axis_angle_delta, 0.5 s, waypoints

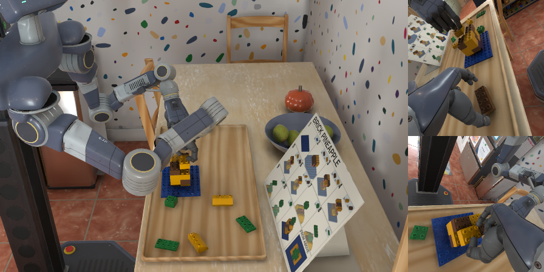R 441 -14 851, 1 0 -100, -73 68 0, 16, tips 17 25 107, 17 67 108, 6 45 63, -10 43 56, -22 42 51. L 395 216 790, 0 0 -100, -37 93 0, 83, tips 15 2 124, 24 -96 125, 6 -96 125, -10 -40 66, -21 -39 60. Base. Camera 512 -1270 1734, 0 84 -54, 100 -1 -2

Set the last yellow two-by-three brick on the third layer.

right position: 0.0 0.1 -1.6; rotation: -0.08 0.95 -0.30 2.8; gripper: 0.1; thumb: 0.0 0.6 -0.2; index: 0.1 -0.7 -0.3; middle: 0.0 0.0 0.0; ring: 0.0 0.0 0.0; little: 0.1 -0.1 0.1
left position: 0.0 0.0 0.0; gripper: 8.3; thumb: 0.0 0.0 0.0; index: 0.0 0.0 0.0; ring: 0.0 0.0 0.0; little: 0.0 0.0 0.0
base: 0.0 0.0 0.0
